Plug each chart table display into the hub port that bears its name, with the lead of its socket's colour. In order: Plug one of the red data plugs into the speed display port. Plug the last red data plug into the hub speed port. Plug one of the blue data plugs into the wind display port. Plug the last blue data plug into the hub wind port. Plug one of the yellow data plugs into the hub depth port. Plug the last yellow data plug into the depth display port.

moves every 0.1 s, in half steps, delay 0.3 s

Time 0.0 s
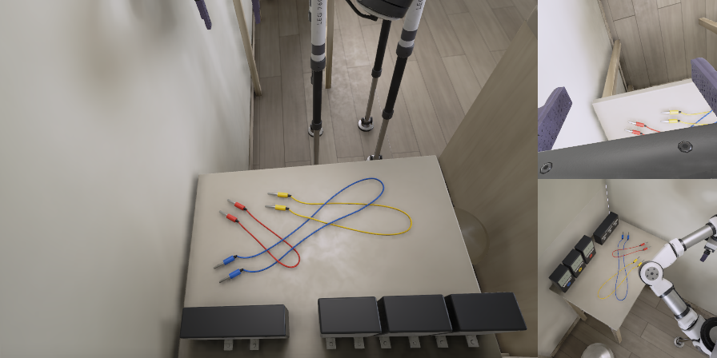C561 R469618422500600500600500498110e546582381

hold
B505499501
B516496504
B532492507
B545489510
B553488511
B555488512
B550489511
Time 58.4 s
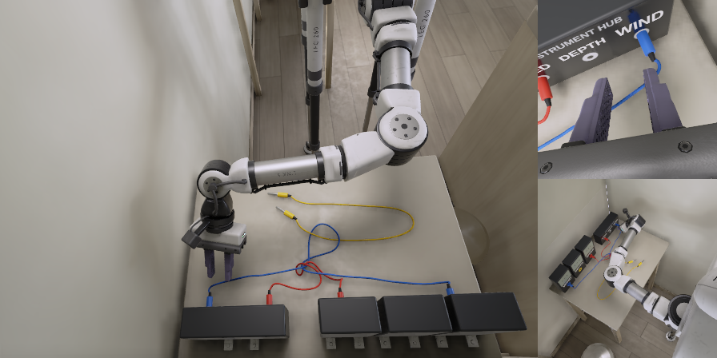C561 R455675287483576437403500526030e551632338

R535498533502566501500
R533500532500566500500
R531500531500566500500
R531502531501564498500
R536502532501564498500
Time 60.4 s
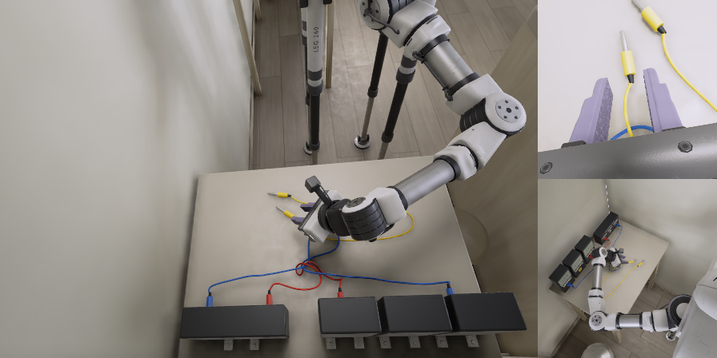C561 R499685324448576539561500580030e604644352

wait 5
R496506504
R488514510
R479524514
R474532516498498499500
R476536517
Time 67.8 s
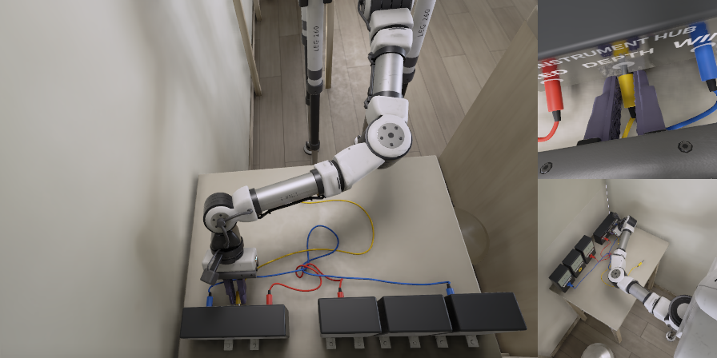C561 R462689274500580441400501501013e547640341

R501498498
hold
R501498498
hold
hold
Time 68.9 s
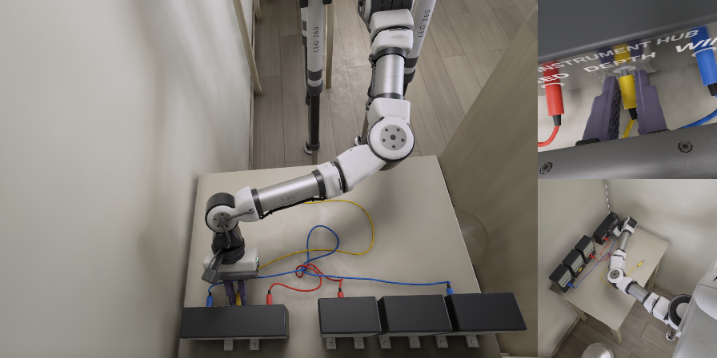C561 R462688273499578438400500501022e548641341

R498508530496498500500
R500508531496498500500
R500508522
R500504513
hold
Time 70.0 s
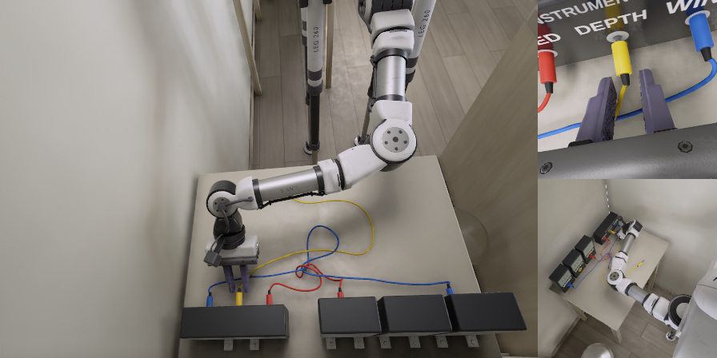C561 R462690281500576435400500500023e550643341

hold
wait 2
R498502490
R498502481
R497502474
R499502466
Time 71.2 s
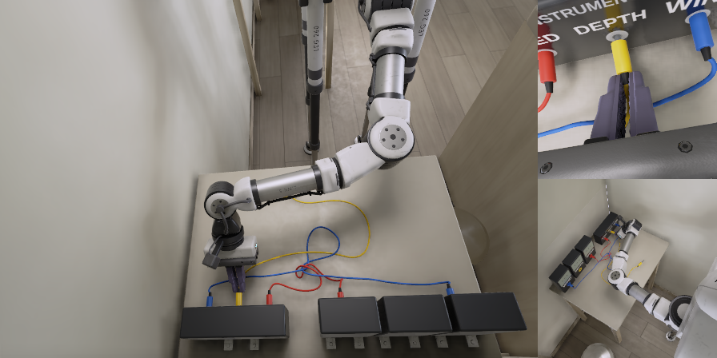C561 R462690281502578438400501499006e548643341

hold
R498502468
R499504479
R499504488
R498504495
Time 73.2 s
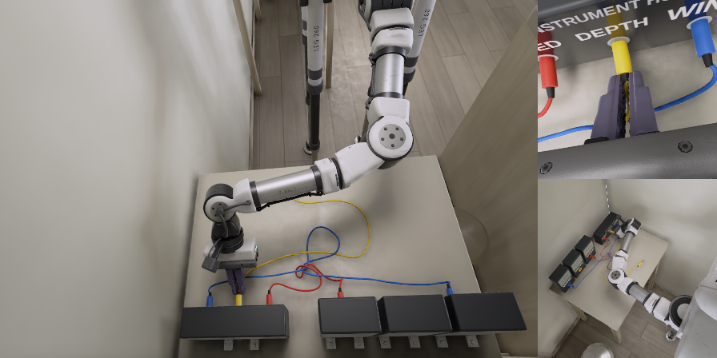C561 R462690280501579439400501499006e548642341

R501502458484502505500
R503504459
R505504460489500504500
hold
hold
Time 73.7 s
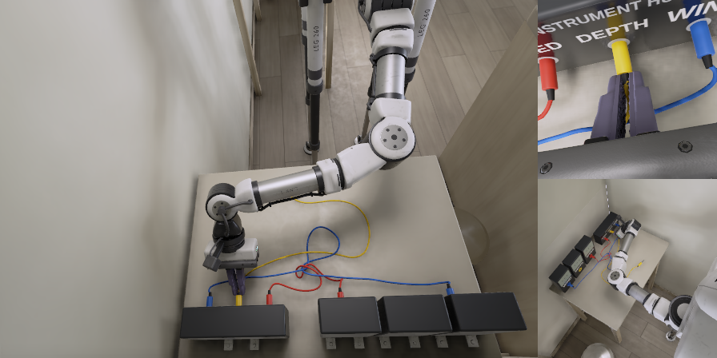C561 R462690279500577436400500500006e549643341

hold
R502504470
R501504476
R501504485
R500504491
R500504496
R498504499
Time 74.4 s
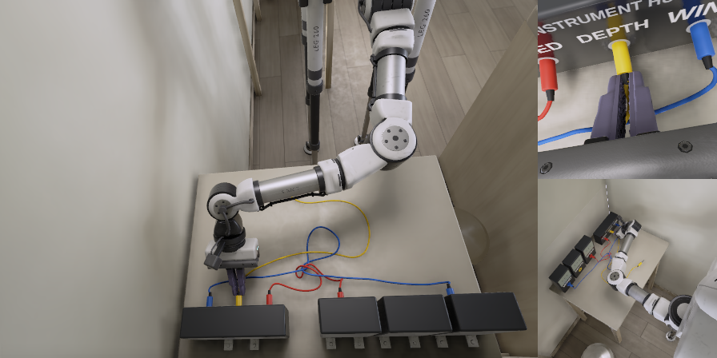C561 R462690279499576435400499500006e550643341

R499504502500500500500
hold
hold
R499504502501498498524
R499502502502498496500
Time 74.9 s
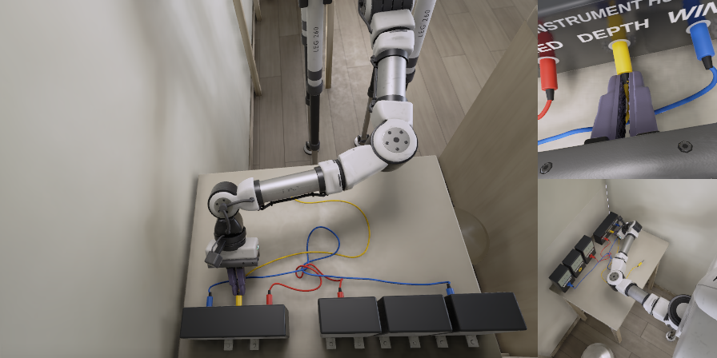C561 R462690279499574433400499500006e550643341

R500492509
R503476520
R511454544503506499500
R525440562500514500500
R535450572500530500500
R542462575503546499500
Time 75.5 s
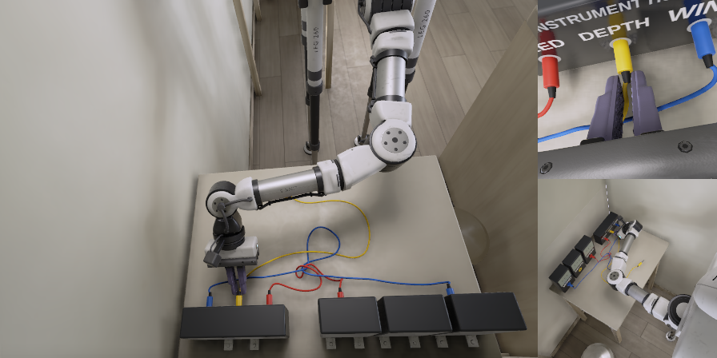C561 R462688280501574433400500499017e550643341

R542474573504558497500
R536484566501564498500
R531494558503566499500
R528498555503566499500
R527498552503568499500
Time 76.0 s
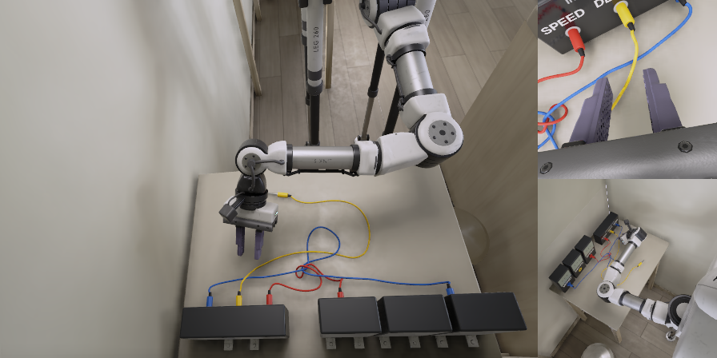C561 R471676299480575437405500531030e573640340

R527500552501568498500e583480531
R527502552501568498500
R529504553503566499500
R535506556503566499500
R541508561501566498500
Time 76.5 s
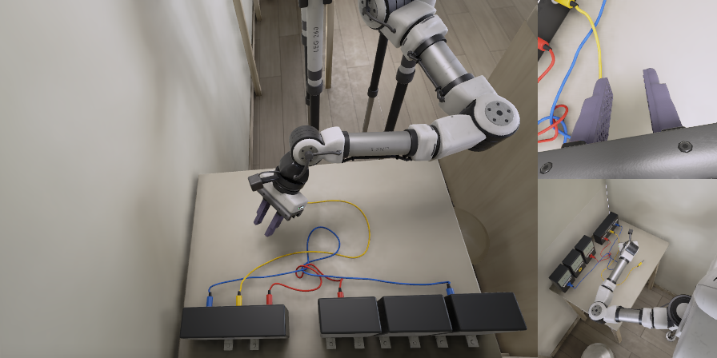C561 R478674313448576460440501580030e599638348

R548516569501564498500
R554524575503560499500
R551534571503546499500
R541540561501532498500
R525538540501516498500
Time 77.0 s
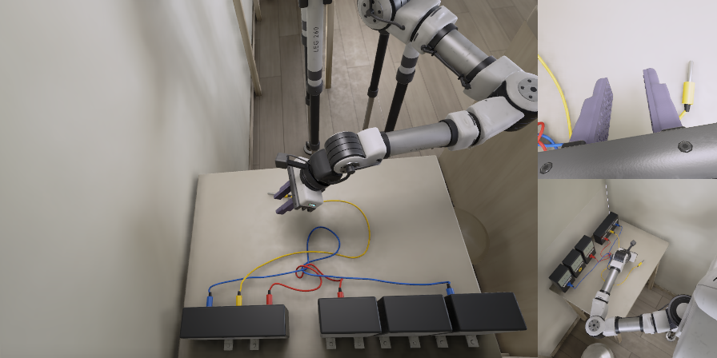C561 R488676329436577496495501600030e613635356

R511528519500506500500
R502516505
hold
R500502500
hold
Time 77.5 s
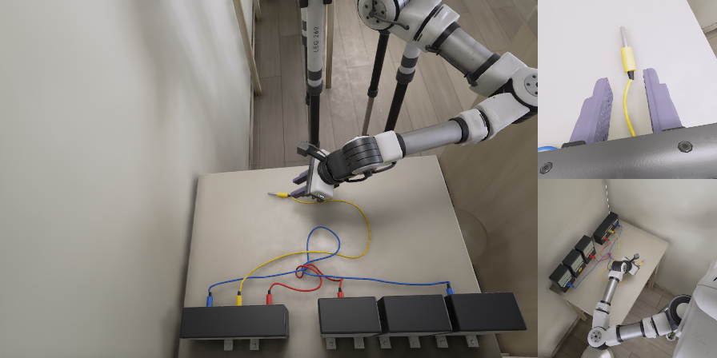C561 R497685342437577513520501598030e620640363

R500500500
hold
R496502500
R488506501503500499500
R480516503
R470526505502498501500
R468532506
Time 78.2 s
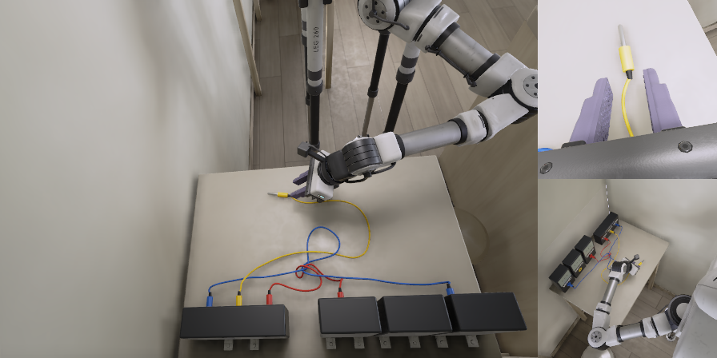C561 R497686342437577513521501598030e620641363

R470534505e478526491
R479532503
R487524503
R495514502
hold
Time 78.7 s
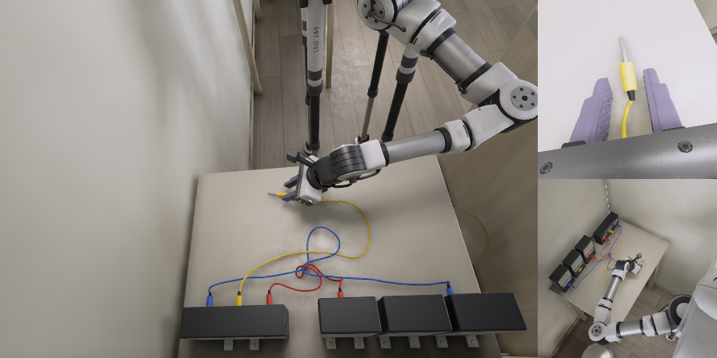C561 R490692344437577513520499598030e615645360

hold
R500500500500500500470
hold
hold
hold
hold
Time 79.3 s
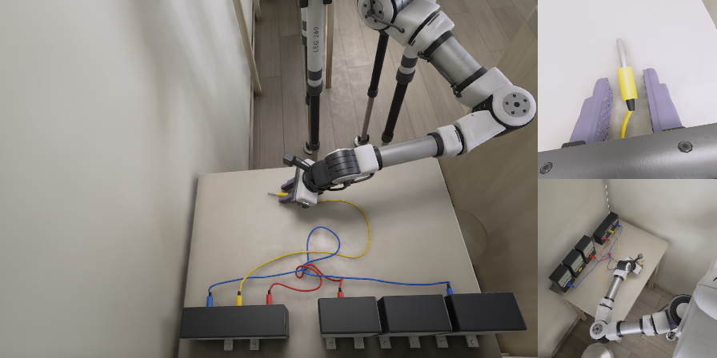C561 R488696344437577513520499598030e613647360

hold
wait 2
R501486498
R506470496497498501500
R521450486497492501500
R539436472500482500500
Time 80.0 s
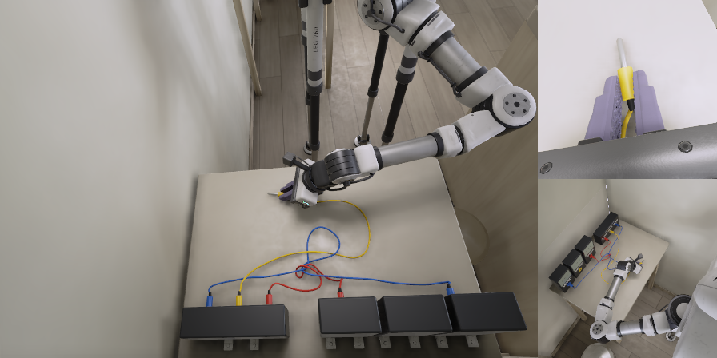C561 R488696344437577513520499598013e613647359

R557440457500470500500
R569452448500458500500
R570468446500448500500
R564480449500442500500e542494546
R556488452500440500500
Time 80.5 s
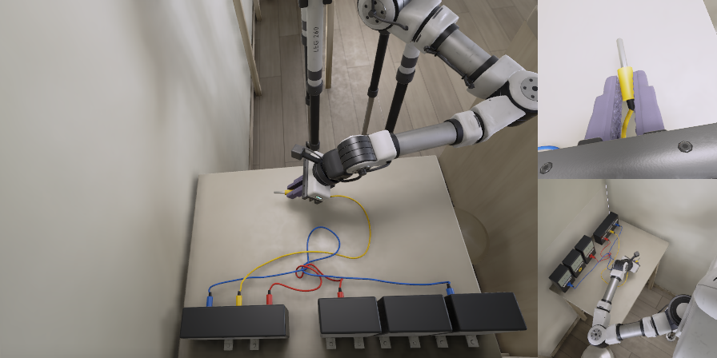C561 R496683338436577504507500600013e620640363

R552492455500440500500
R549494457500440500500
R548496459500440500500
R548498459500440500500
R550500458500440500500
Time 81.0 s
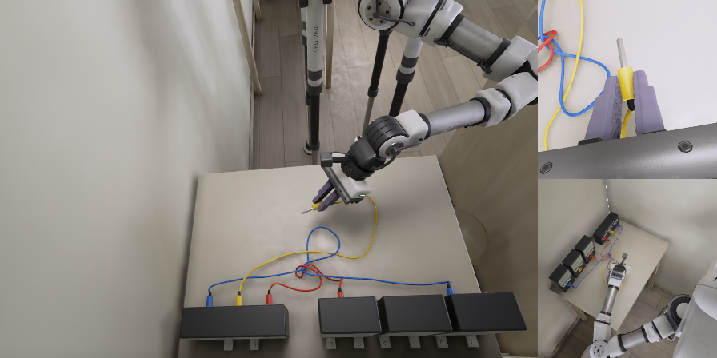C561 R512678325442577472456500590013e631638374

R551500456500440500500
R554502456498440499500
R558504451499442497500
R565506443500444500500
R569510430500448500500
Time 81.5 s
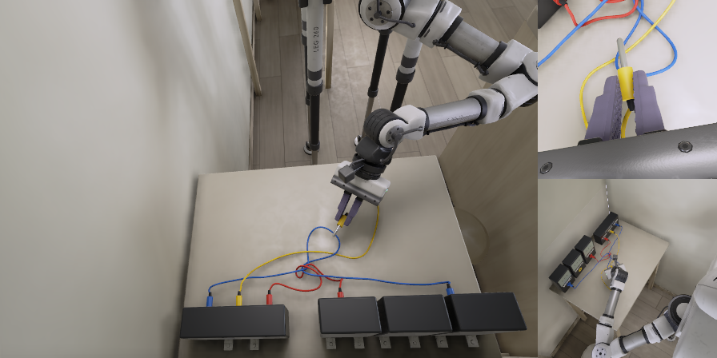C561 R525677313465577446415500553013e630643376

R571516422500454500500
R558518422500470500500
R540518430498486499500
R522514448
R509510469
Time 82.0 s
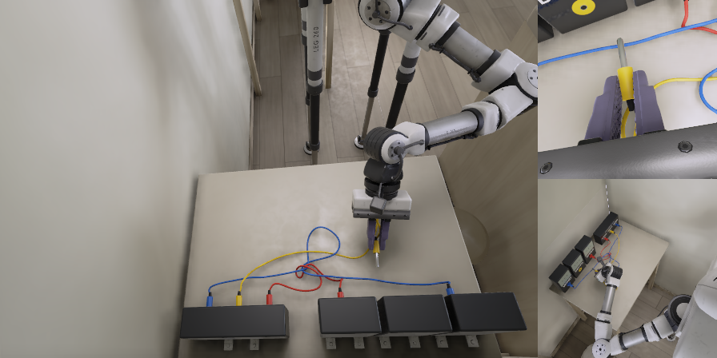C561 R543680296496577436400500507013e626647373

R501504485500500500500
hold
hold
hold
hold
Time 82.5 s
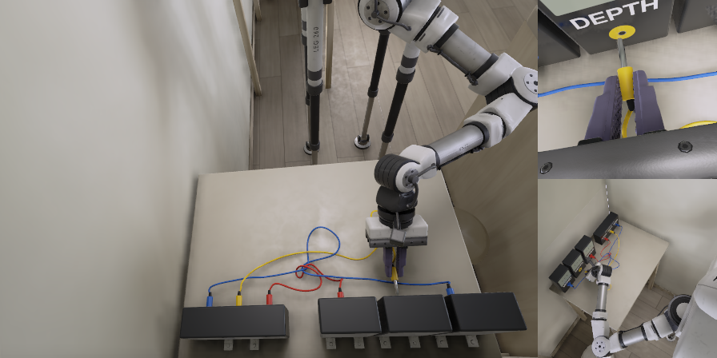C561 R548683284500577436400500500013e624647371

R500508500
R499516497502500501500
R498520495
R499520493
R500516491
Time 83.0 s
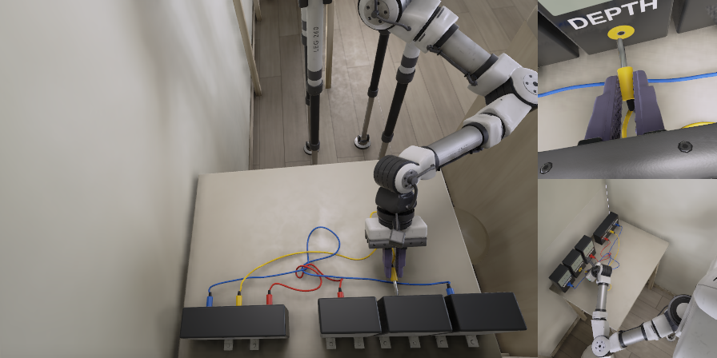C561 R548684284500577436400500500013e624648371

R501510489
R500504487
R501500485
R500498482
R499498479
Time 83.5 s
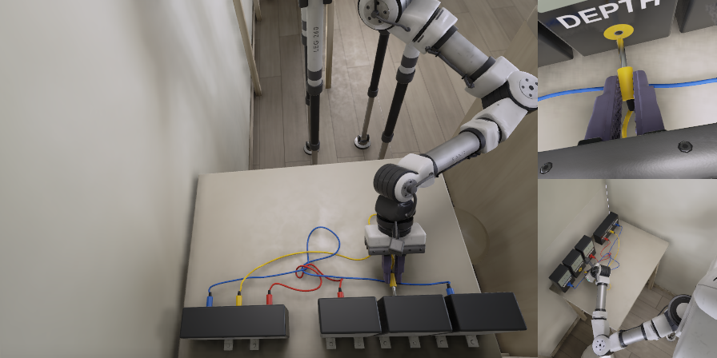C561 R548688281500577436400500500013e623649370

R500500478
R501500476
R504500471
R505500464
R506500465
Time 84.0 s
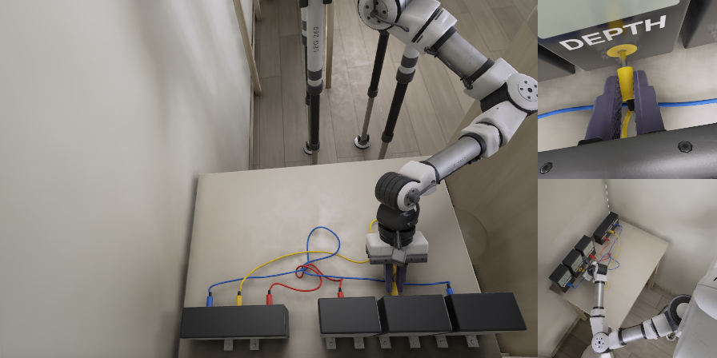C561 R548688277500577437400500500013e621649368

R508500466
R507500472
hold
R505498482
R504498488
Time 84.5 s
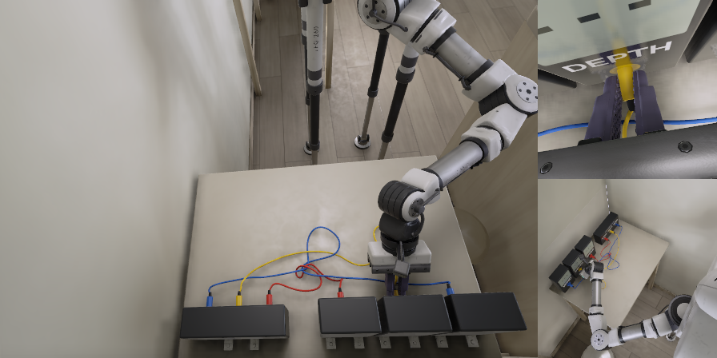C561 R548688273499579438400500501013e619648366

R502500496
R501498503
R501498503
R501498503
hold
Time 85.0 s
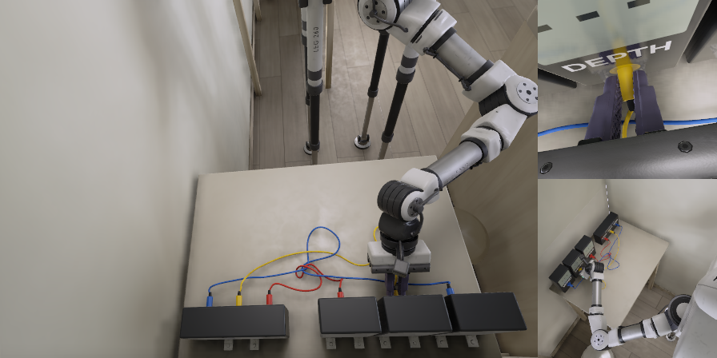C561 R548688273500578437400500501013e620648366

hold
R500500500500500500500
hold
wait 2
R501498503500500500518
R502496505
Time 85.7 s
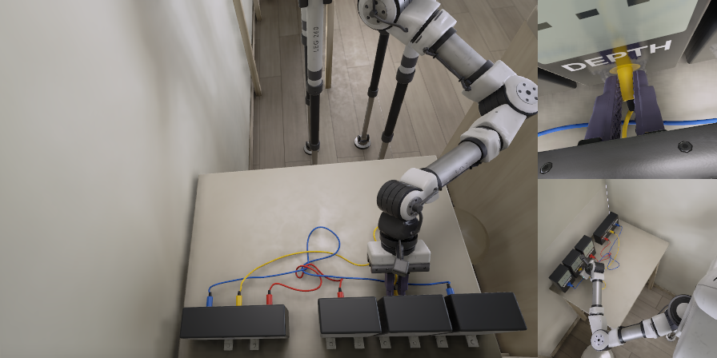C561 R548688273500578437400500500013e620648366

R501484512
R501466521
R500438540504500500500
R499424555510500498529
R498412575516500499500
R498408589520500501500
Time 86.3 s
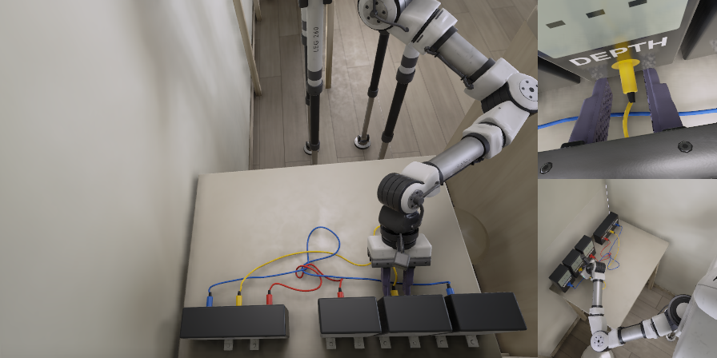C561 R548683276500578437400500500031e621647366

R499418587518500500500
R499434573512500499500
R499456551
R500474531
R500488513
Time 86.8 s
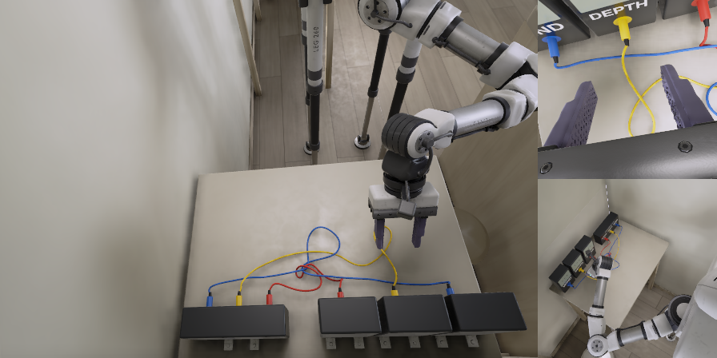C561 R548661296500585448400500501060e626636367

R500496504
hold
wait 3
R498502499
hold
hold
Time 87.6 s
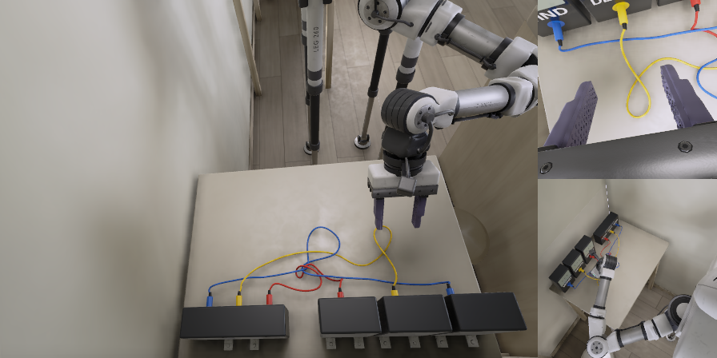C561 R548656302500586449400500500060e627632368

hold
hold
hold
hold
hold
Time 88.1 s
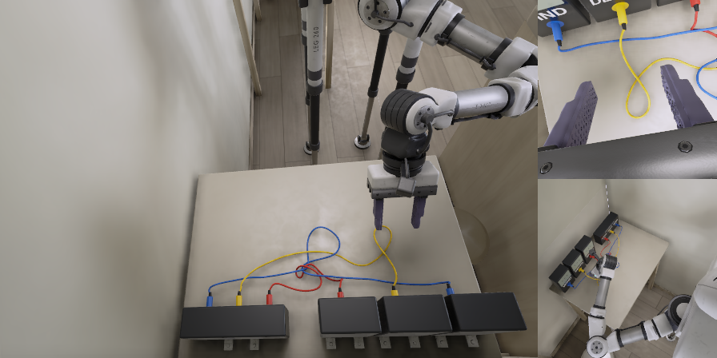C561 R548656302500586449400500500060e627632368

hold
hold
hold
hold
hold
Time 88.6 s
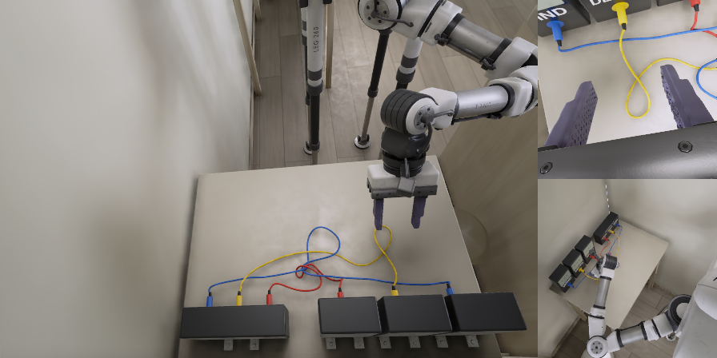C561 R548656302500586449400500501060e627633368

done
